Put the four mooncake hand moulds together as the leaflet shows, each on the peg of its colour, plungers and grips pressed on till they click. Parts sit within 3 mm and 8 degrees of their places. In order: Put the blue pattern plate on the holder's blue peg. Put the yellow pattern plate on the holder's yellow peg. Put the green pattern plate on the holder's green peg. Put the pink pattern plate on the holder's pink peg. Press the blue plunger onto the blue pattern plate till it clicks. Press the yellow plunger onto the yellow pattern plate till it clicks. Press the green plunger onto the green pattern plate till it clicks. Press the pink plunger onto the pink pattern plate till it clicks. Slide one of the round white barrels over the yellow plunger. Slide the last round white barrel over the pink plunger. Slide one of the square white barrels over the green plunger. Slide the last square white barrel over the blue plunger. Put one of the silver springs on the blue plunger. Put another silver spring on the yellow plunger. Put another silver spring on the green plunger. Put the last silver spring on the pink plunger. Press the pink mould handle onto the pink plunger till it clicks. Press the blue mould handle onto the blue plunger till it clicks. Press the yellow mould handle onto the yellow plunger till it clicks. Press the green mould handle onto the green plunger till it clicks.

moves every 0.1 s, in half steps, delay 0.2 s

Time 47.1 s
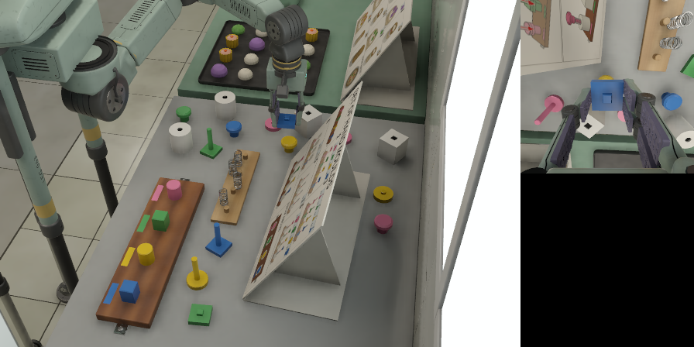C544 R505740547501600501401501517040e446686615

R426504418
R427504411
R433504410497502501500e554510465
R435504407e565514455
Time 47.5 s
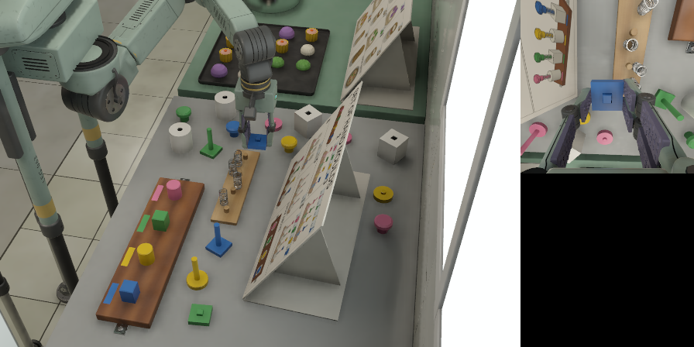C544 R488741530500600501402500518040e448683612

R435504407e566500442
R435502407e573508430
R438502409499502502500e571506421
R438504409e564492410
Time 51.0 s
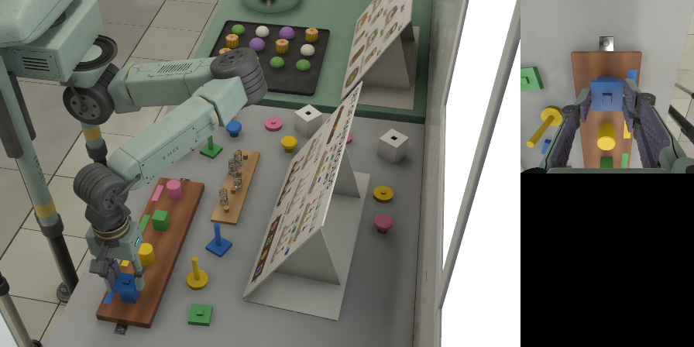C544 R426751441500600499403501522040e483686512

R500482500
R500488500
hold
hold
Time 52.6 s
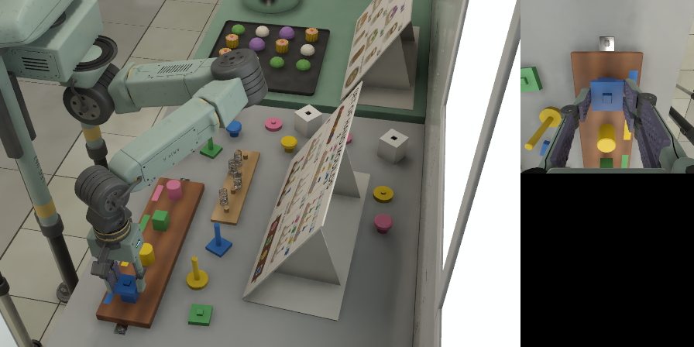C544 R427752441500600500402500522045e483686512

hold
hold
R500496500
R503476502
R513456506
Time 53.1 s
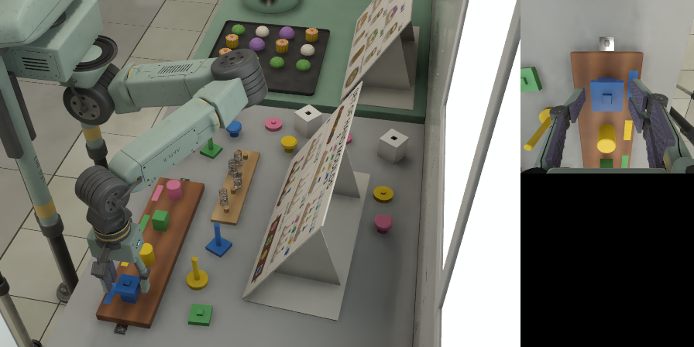C544 R427752441500600500402500522060e483686512

R542450516500502500500
R571456529500504500500
R586460536500506500500
R589460535
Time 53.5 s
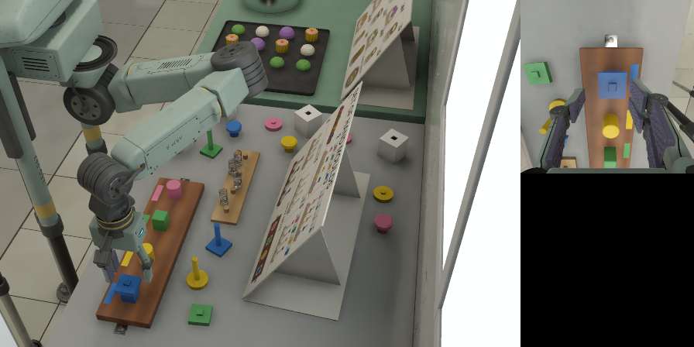C544 R431745442500600499403500522060e483683516

R590462533500504500500
R590464536502504501500
R589464535503504499500e506508555
R590462536501504498500
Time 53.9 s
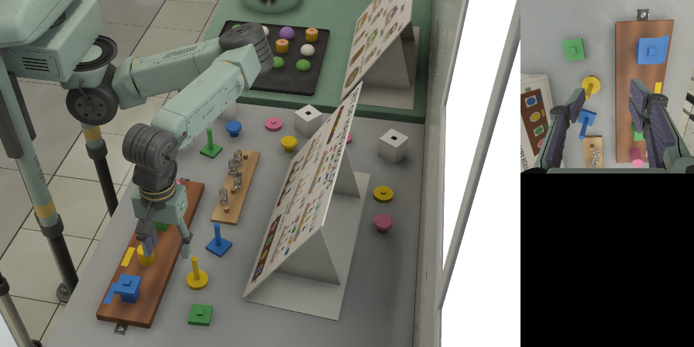C544 R450736450500600499403500526059e486683533

R589462535501504498500
R589462535501504498500
R582466534501504498500
R576468530501504498500
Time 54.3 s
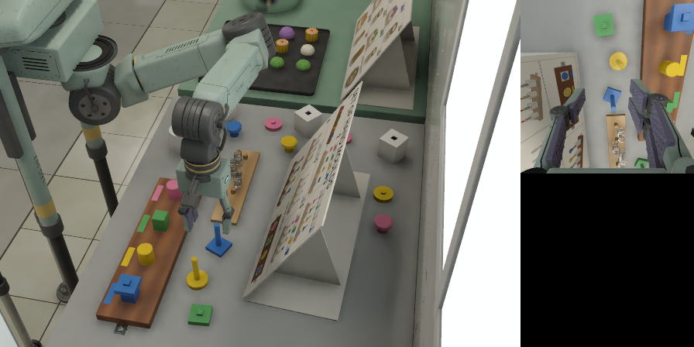C544 R469728458499600499404499529060e487685545

R558476521500504500500
R538484514
R521492508
hold
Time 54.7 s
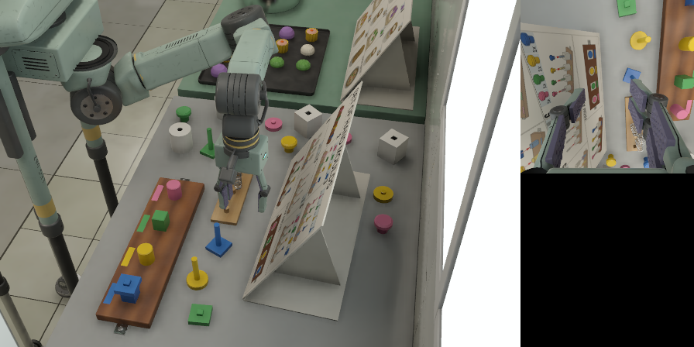C544 R485721464499600499405499532060e487685551

hold
hold
hold
hold
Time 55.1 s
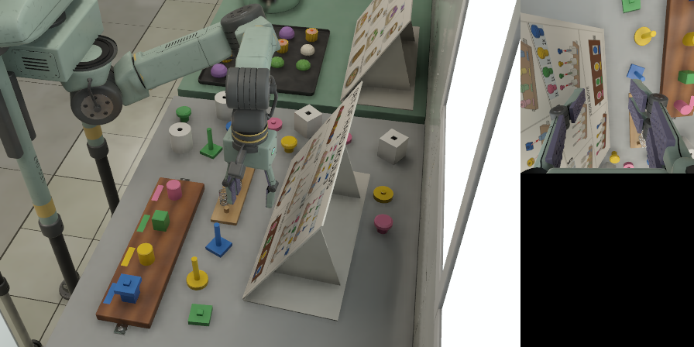C544 R488720465499600499405499532060e486685552

B501505500
B504514500
B507523500
B509530500
B510534500
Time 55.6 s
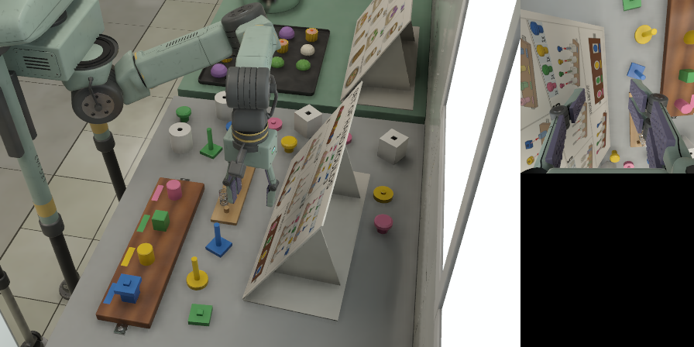C544 R489720467499600500405500532060e488684554

B510534499
B510531499
B508526500
B506519500
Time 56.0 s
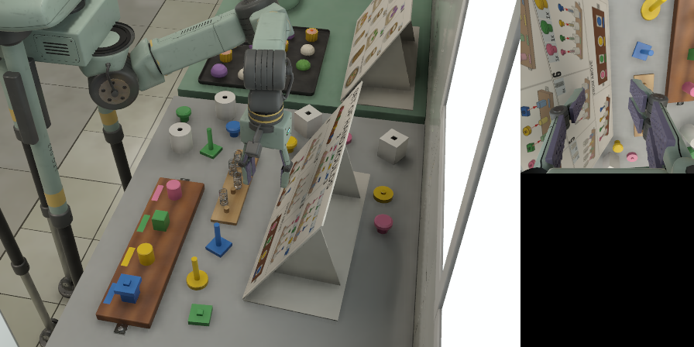C544 R496720480499600499405500532060e495684567

B503509500
hold
hold
hold
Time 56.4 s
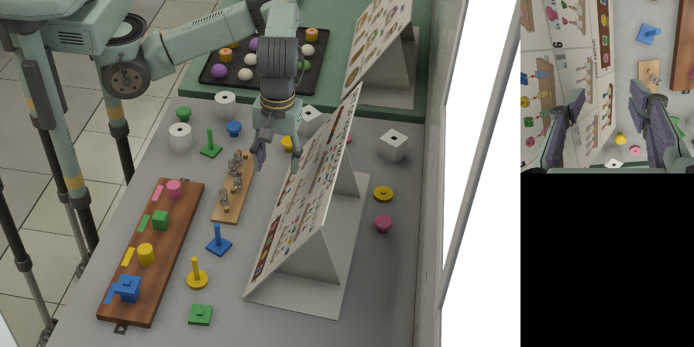C544 R501720488499600499405500532059e499684575

hold
hold
hold
R502472501
R506442501499502502500
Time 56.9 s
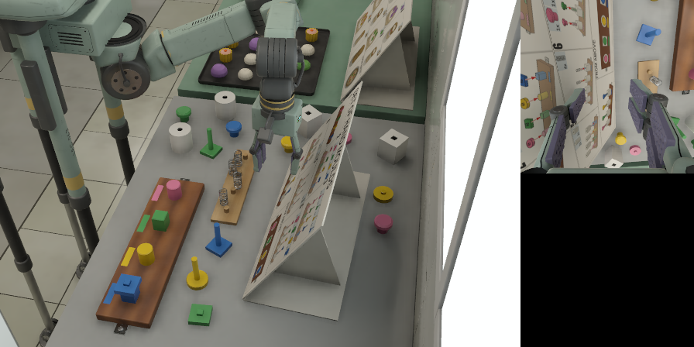C544 R500720487499600499405500532059e499684574

R517416506497502501500
R534406514497504501500
R556412523497504501500
R576432530497502501500
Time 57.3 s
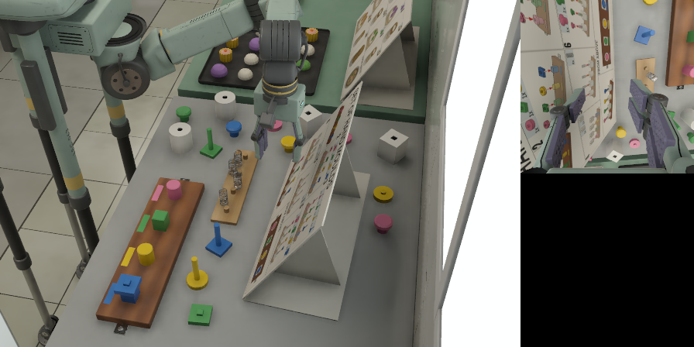C544 R502709488499600498406499533060e498680573

R593456535497502501500
R600476540497504501500
R604492540
R608500542498502499500e500496493
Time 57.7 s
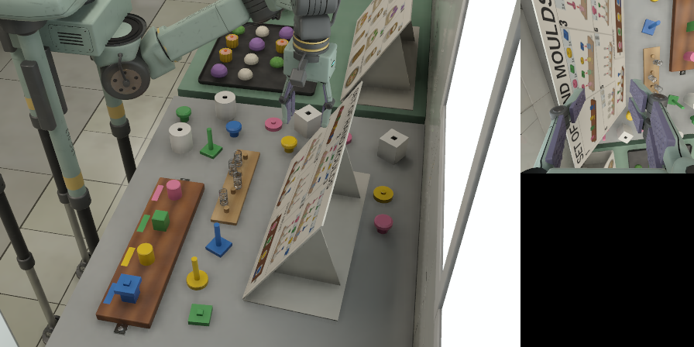C544 R517693494497600496407499535059e495675573

R604514540498504499500
R603530539497504498500
R591554532
R578576529498502499500
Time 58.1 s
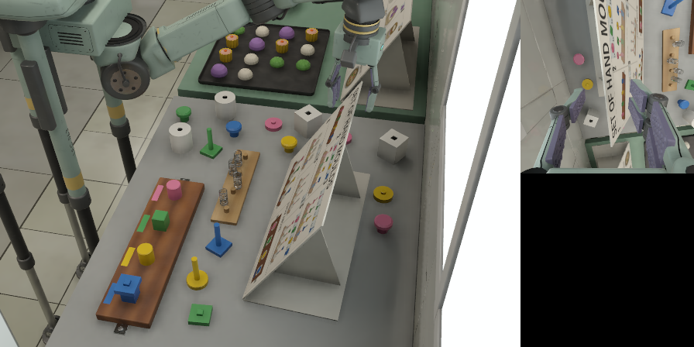C544 R540693503496600494407499538059e496675571

R561594523497504501500
R547606519
R530608511497502498500e511542535
R521610508497502498500e507540539
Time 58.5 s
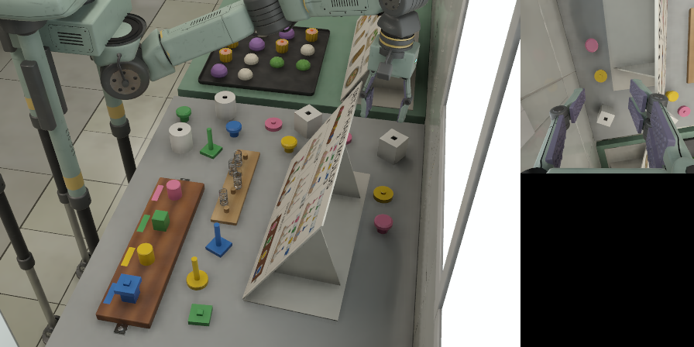C544 R556708509495600492408499540060e499683571

R513604506497502501500
R506596501497502501500
R502576501498502499500
R500548500498502499500
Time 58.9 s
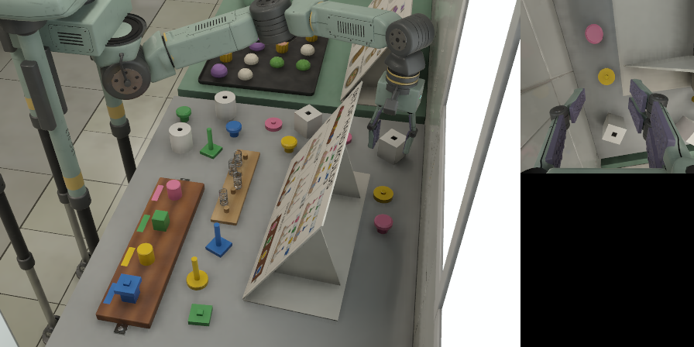C544 R561731511495599490409499542060e501693577

R500524500
hold
hold
hold
